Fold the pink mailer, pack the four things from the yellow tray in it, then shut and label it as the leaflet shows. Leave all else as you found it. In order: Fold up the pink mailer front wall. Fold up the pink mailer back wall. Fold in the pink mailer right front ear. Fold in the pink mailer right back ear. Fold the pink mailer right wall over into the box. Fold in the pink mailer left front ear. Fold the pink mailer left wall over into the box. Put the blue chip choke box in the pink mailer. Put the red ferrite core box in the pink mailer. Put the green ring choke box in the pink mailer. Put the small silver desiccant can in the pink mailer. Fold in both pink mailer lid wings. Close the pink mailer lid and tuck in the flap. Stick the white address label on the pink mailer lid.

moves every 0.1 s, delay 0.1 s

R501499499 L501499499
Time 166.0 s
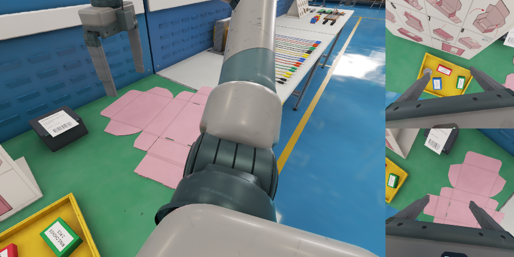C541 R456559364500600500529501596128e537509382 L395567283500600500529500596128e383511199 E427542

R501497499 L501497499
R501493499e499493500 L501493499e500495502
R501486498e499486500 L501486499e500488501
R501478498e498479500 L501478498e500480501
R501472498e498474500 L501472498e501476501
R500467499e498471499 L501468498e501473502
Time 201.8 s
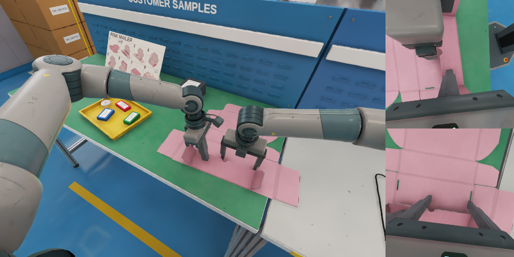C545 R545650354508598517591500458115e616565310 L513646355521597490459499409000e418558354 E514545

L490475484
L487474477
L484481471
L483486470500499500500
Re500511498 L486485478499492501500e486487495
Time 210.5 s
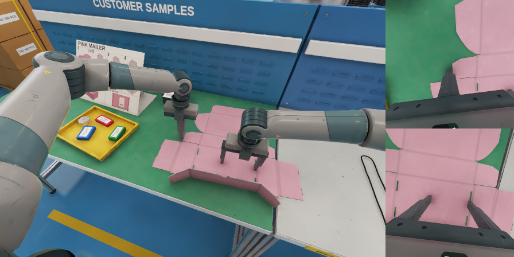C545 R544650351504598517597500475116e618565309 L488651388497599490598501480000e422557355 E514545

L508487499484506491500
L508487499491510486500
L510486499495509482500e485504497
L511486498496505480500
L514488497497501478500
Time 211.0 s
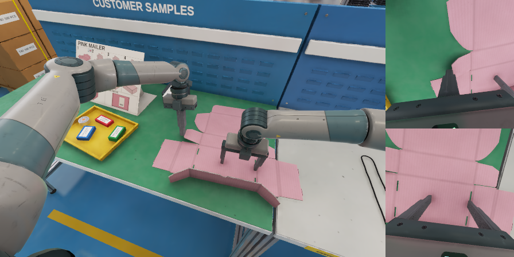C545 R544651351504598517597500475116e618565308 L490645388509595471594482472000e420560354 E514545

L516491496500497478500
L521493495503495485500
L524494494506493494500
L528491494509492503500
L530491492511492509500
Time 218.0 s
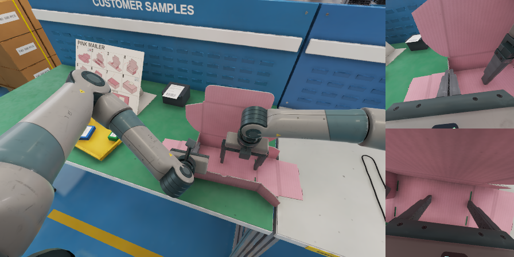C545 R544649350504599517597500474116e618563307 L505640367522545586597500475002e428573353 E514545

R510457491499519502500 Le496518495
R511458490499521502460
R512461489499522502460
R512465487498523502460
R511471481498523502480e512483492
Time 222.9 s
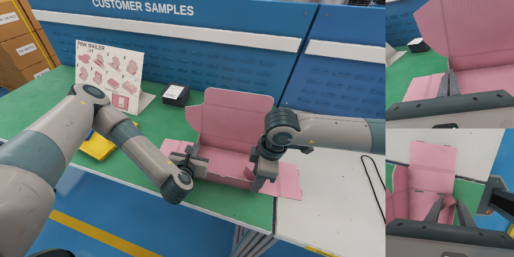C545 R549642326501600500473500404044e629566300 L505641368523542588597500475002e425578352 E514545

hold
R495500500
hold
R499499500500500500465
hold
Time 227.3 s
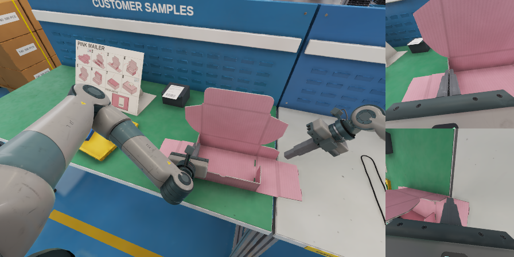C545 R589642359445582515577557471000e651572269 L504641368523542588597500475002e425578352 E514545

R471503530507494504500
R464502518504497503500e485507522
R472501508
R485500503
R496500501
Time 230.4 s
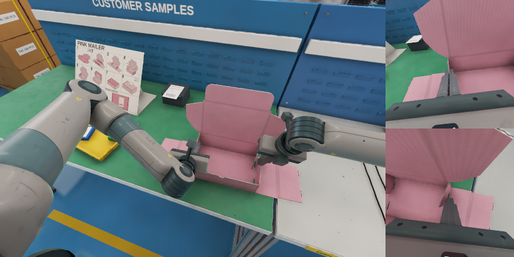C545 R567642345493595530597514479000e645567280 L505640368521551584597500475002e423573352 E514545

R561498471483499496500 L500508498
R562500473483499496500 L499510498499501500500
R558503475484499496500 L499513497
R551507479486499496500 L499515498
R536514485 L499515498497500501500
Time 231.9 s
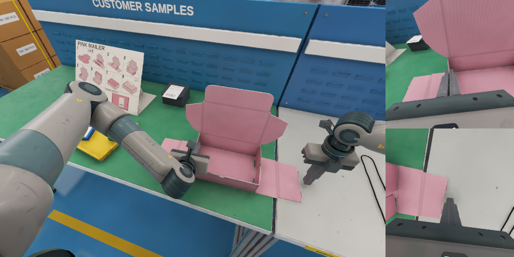C545 R601649331500600500598500478000e654565267 L505641368521547585597500476002e424576352 E514545

R497509498
R495506500
R492503502
R491502503
R491501503501500500500
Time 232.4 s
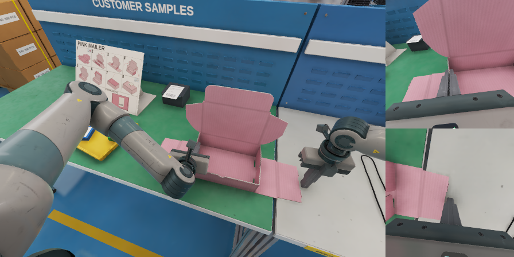C545 R599651330500600500597500477000e653567268 L504641368521547585597500476002e424576352 E514545

R493498502508500498500e502496497
R495494501515500497500e508496485
R495490501521501499500
R495487501522502503500
R494487501517506508500
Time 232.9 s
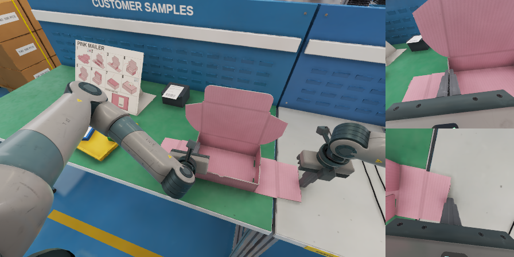C545 R597650330504599513597500477000e655566264 L504641369521547586597500476002e424576352 E514545

R493487502510509513500
R491486502506509517500
R489486503505505520500
R486487504505501521500
R484489505505498522500
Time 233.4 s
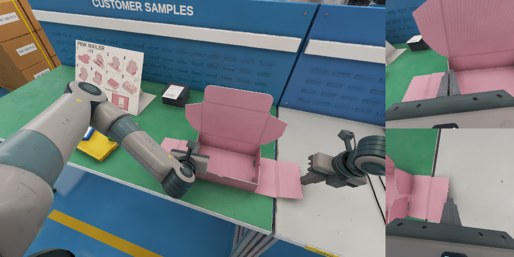C545 R595644330486594531592524468000e661565247 L504641369521547586597500476002e424576352 E514545

R480493507506496521500
R477496508508496520500
R477498508508497519500
R478495507506499517500
R480484506502499511500
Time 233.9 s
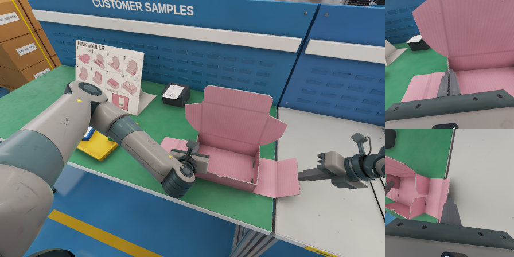C545 R587642333458583537582552476000e663568239 L504641369521547586597500477002e424576352 E514545

R478471507498498505500
R473464508494495501500e494489531
R468463509491493500500e490488543
R465470510488492499500e486488552
R465478510487492498522e483491554
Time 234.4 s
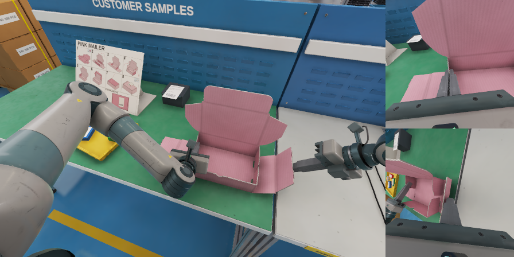C545 R579632336451581532579557477000e661565246 L504641369520547586597500477002e424576352 E514545

R465488510489494497500e480495553
R463497511491495496540e478495552
R457506512494497493524e472497556 Le498495501
R453512514495499489525 L501511497
R460518511495500484500
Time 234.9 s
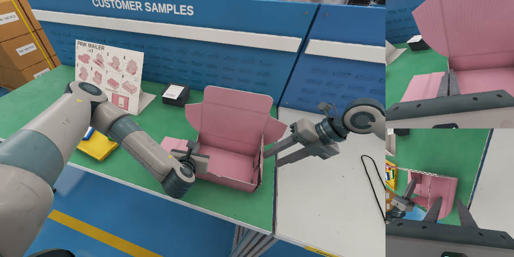C545 R561627341454588513584548476060e650562274 L504641369520547586597500477002e424576352 E514545

R473522508495500480508
R486525504494500478500
R495527502494500477497
R501527500494501477500
R505525499494501477489
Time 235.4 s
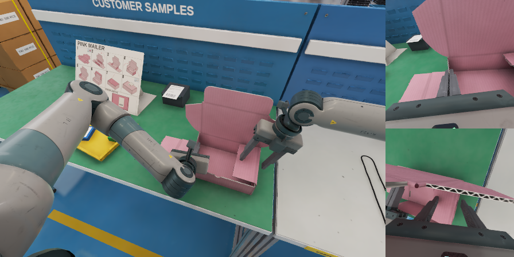C545 R552637343481598505594519473069e634560296 L505641369521548585597500476002e425576352 E514545

R508521498494500477500
R511516497493500477493
R512511496494500478500
R511506496494500480497
R508503498
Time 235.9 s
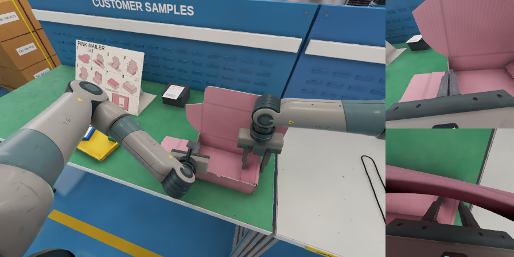C545 R556645342514599496595485472048e618558308 L505641368521548585597500476002e425576352 E514545

R506502498499500496460
R505502499501500503460
R502503499502499507490
R502503498502499507491e514502490
R502501498502499507491
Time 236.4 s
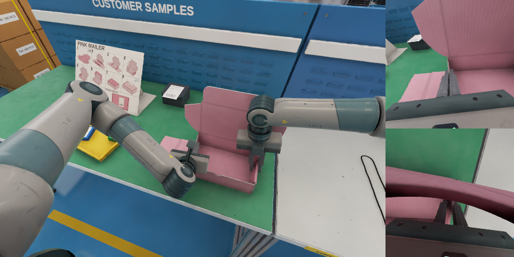C545 R558645342514599496595485471017e622558306 L504641369520548586597500477002e425576352 E514545

R502499499503499508492
R503499498502498506494
R503499497502498506495
R503499497502498506495
R501498497501497503500
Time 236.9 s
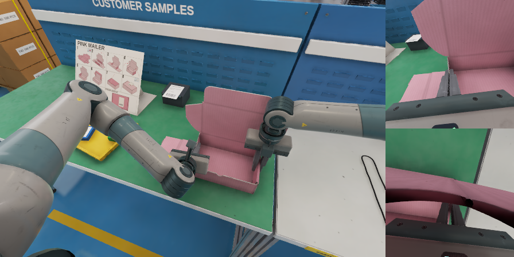C545 R558645342500600500595500470008e630559299 L505641368522548585597500475002e424575352 E514545

R500497498500497500500
hold
hold
hold
L499505499498500501500
L500500499500500500520
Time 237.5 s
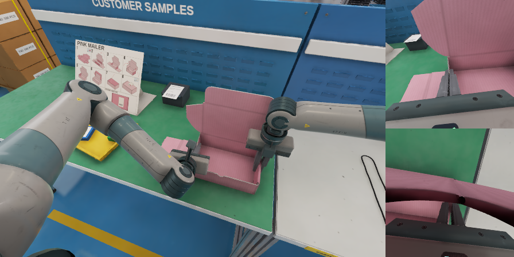C545 R559645342501600500595499470008e630559299 L505641368523548585597499474002e424575352 E514545

L500499499
L501494499499500500500
L500485497494501502500
L499476495488503504500e489463504
L500467493483504506500e485448505
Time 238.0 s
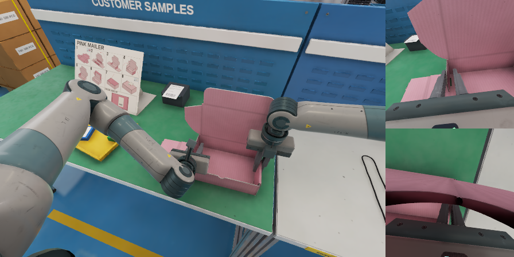C545 R558644341500600500596500472008e630558298 L505639367523551583596499474022e422571352 E514545

L503464489481505506500e488441504
L517467479483504505500
L530474470486502504500
L543483462490501503500e557486508
L550489459493500502478e568495507
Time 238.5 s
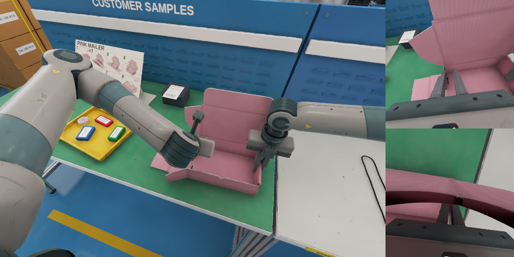C545 R559645341500600500596500472008e630559298 L512626360522571567595500469022e429554355 E514545

L554494458496502500500e571502503
L555496458498504497500e566508499
L556497458501507493500e559513496
L557497459503509490500e554517493
L555498462504509489500e548519492
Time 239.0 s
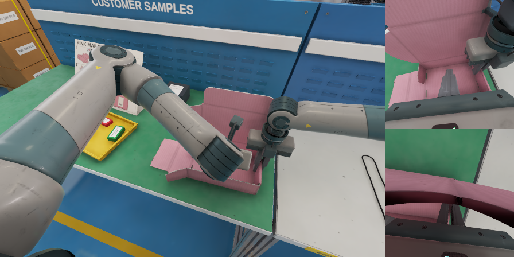C545 R558644341500600500596500472008e630558298 L535623342528573563593495464000e457556354 E514545

L550500466504509489500e542519490
L540506474503506492500e533520491
R499499500500500500508 L530511482e526517492
L517515491e513515496
L507515496500501499500e505511497
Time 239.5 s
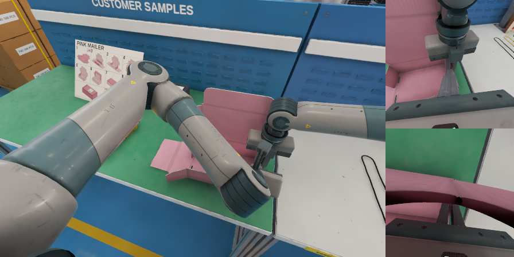C545 R558645341500600500596500472008e629559299 L554625330542566563588487455000e473564350 E514545

R499500499 L501515499
R500500499 L499513499
R501502498 L498512499
R501502498 L498512498
R501503499 L499514499
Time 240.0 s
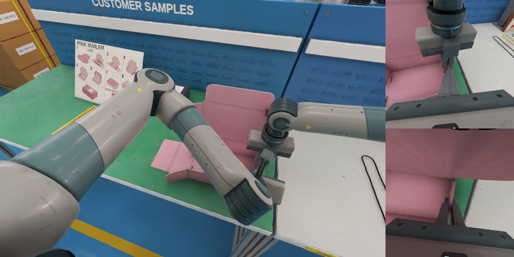C545 R559645341500600501596500472009e630559298 L555630330543564563588486455000e473567350 E514545

R501505499 L499516499
R501506499
R501505499 L500514499
hold
hold
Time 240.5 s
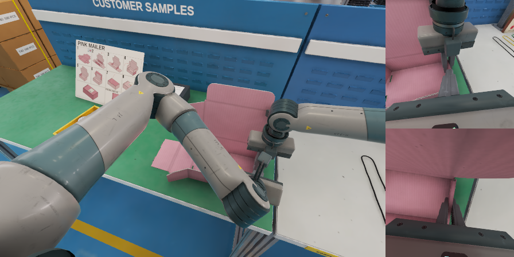C545 R559646342500600501596500472009e631560299 L555631331544563564588485455000e473569351 E514545

hold
hold
R500504499499500499490 L501506499
R499504499 L501500499
L501494499e499490502
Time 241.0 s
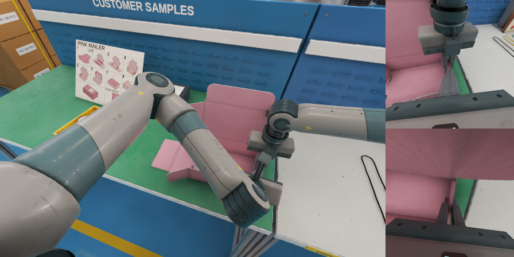C545 R559646342500600501596500472009e631560299 L555631331543564564588486455000e473569351 E514545

R498504499 L498487500498500502500e498484503
L485480505497499503500
R498504499 L468478511494497505500
L454481517490496507500e449472514
L447485518487496508500
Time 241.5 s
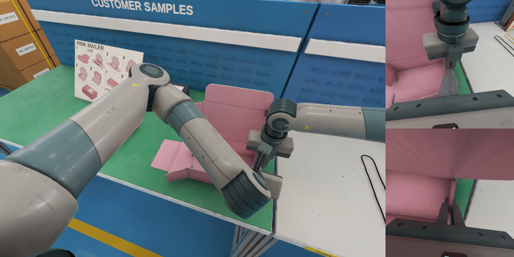C545 R558646341500600501596500472009e629560299 L548625333539569561589488457000e464560353 E514545

L445490517484498508500
L445496514481499507500
L445500512480500507500e419483501
Re497503502 L445501510479500507500e423483495
R499505498e497503502 L446502503479500507500e430485491
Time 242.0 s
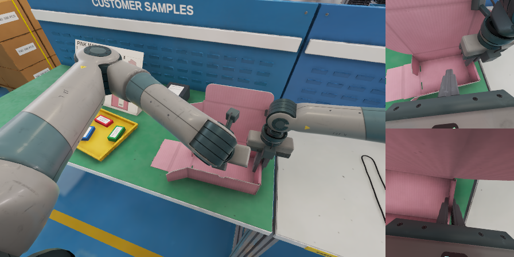C545 R559646341500600501596500472009e630560298 L525623339528586542592488462000e432551355 E514545

R499507498 L447502494479500507500
R499508498 L447502483479500507500
R500509498 L448503474479500507500
L450505470479499507500
L453510470480500507500
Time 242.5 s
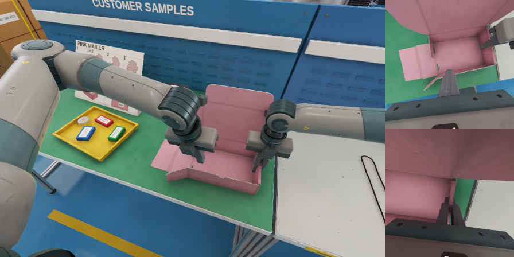C545 R559646342500600501596500472009e630560299 L503624335519597513593486466000e408549350 E514545

L462525478485500505500
L473541488490500504500
L483550496e489531494
L489548503e491528495
L486533512e486515493
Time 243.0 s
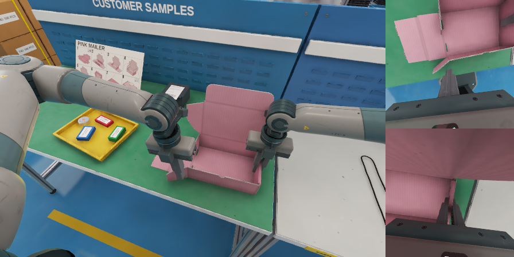C545 R559646342500600500596500472009e630560299 L489638328513599495594486469000e398559346 E514545

L481516521
L482504531
L488499537
L498499539
L507499537
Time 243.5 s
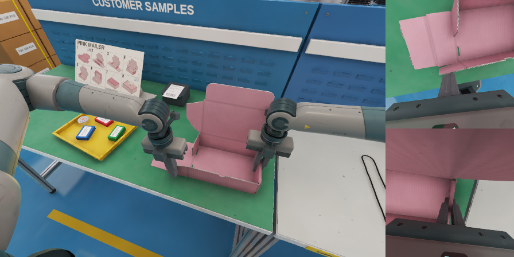C545 R559646342500600500596500472009e630559299 L483643339513599495594486469000e392559343 E514545

L518500532
L528499527
L537499518e538500517
L542499509e541500517
L541499497e540500515
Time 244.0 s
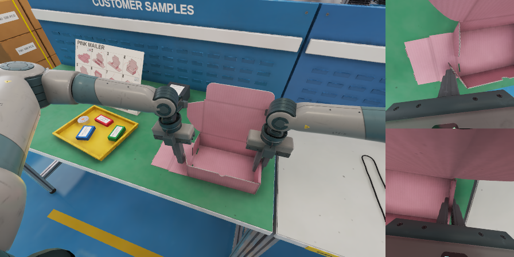C545 R559646342500600500596500471009e630559299 L493643351513599495594486469000e404559348 E514545

L537500488
L529500480
L522500475
L514499474
L508499479
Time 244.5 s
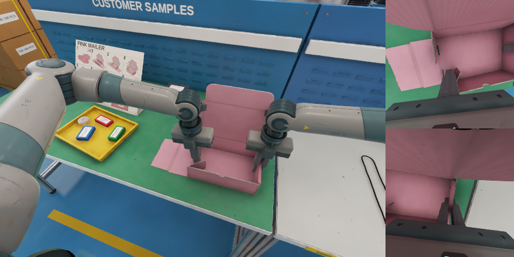C545 R559646342500600500596500472009e630560299 L506644345512599495594487469000e415560352 E514545

L500499497500500499500
L493500515
L483500527
L474499530500500500500
L464496531501501502500e470492491
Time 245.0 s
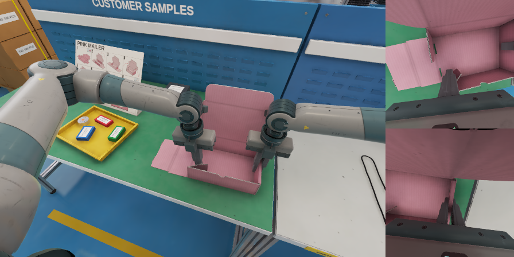C545 R559646342500600500596500472009e630560299 L504644347513599495594486469000e411560351 E514545

L455492532501501504500e469486490
L447492532502502505500
L442494532502502506500
L440497530502502506500
R499508497 L439499529502502506500
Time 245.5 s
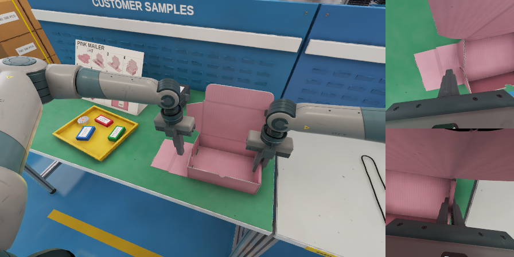C545 R559646342500600500596500472009e630560299 L483641361508600497594492466000e396555345 E514545

L442503526502502506500e472494485
L449506523502502506500
L464514517
L479519510
L491517504
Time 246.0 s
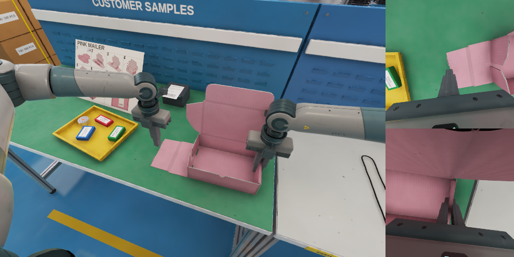C545 R559646342500600500596500472009e630560299 L462644372501600499593499464000e386555340 E514545

L497509500
hold
hold
hold
L499499493501498500500
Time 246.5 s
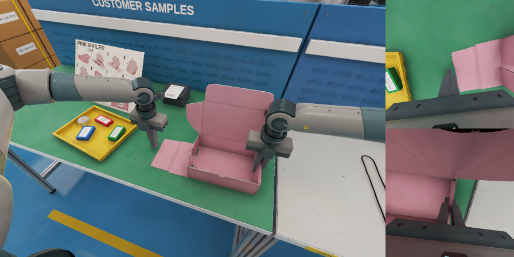C545 R559646342500600500596500472009e630560299 L460648372500600500593500464000e386557339 E514545

L497500488501497500500
L497504488501497500500
L498508493
L500510497
L502509499
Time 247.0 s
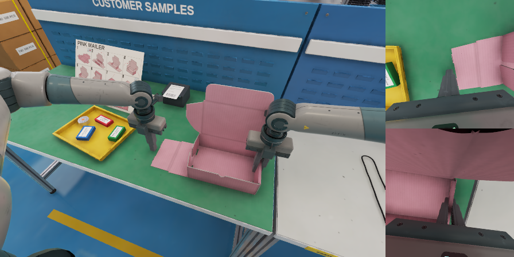C545 R559646342500600500596500472009e630560299 L459650369500600501594500467000e384558338 E514545

L505506498
L508503497
L509501497
L509501497501500500500
L507497497507500498500
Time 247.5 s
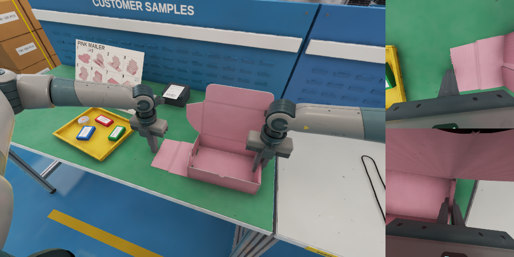C545 R559646342501600500596500472009e630560299 L461651368500600501594500467000e385559339 E514545

L506493498514500495500
L505490498518500490500
L506487497517499486500
L507487497510494484500e470501477
L508486496502491483500
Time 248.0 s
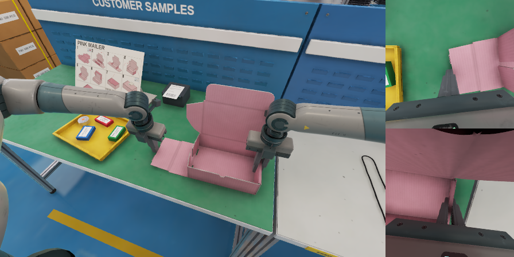C545 R559646342501600500596499472009e630560299 L462649368510597520595497468000e376560332 E514545

L509486496496492482500
L511486495494495480500
L514487495493499479500
L516490494493502479500
L521493494494504478500
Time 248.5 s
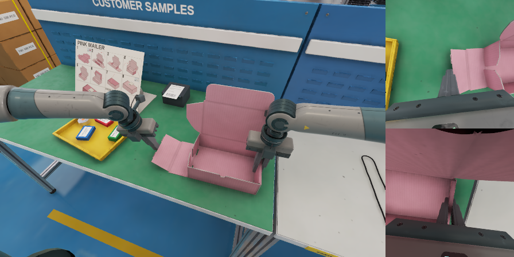C545 R559646342501600500596499472009e630560299 L465643367533593517593471478000e366560323 E514545

L524497493495505479500
L524499494496503480500
L521495495496502483500
L520484495496501490500
L522471493496502497500e509491511
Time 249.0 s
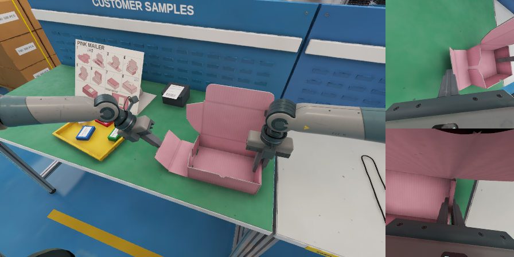C545 R559646342501600500596499472009e630560299 L473641364559581508580444477000e363563319 E514545

L528463492494505502500e519486522
L533463490492507505500e529483531
L535470490490508507500
L534479489490508508522
L535489489492506508500
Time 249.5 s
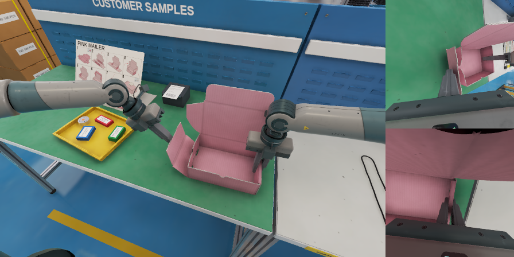C545 R559647342501600500596499472009e630560299 L484629361556582496580444476000e371558328 E514545

L537496489495504508531
L543505487499502510500
L547512486502501512518e560489536
R499508498500500501500 L539519488504500516500e565488534
L527522492506500519508
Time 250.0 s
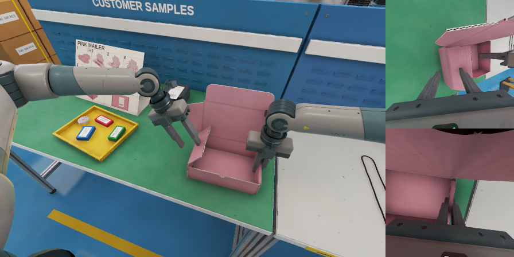C545 R559646342501600500596499472009e630560299 L502629356542590488586456475064e396553345 E514545

L513525496507500521500
L505527498507500522500
L499526501507500523500
L496524502507500523486
L492520502507500523500
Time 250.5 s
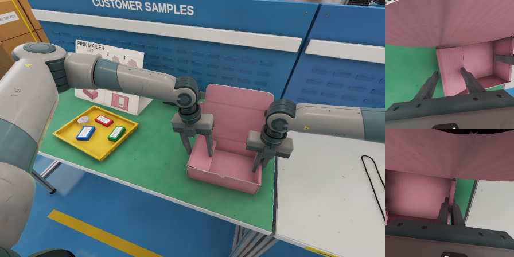C545 R559646342500600501596500472009e630560299 L507640355512599497595488472072e420550354 E514545

L490516503507499523481e552491508
L488510503506499522500
L489506503506500519497
L492503502504500512500
L494502501502500504460
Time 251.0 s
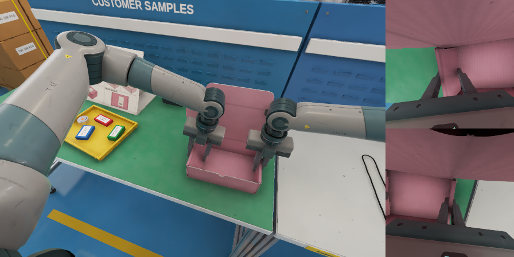C545 R558645342500600501596500472009e630559299 L503644356481598506594520473049e438545356 E514545

L495501501499500497460
L500502499498500493490
L502503499498500493491
L500502499498500494490
L502500499497500492492
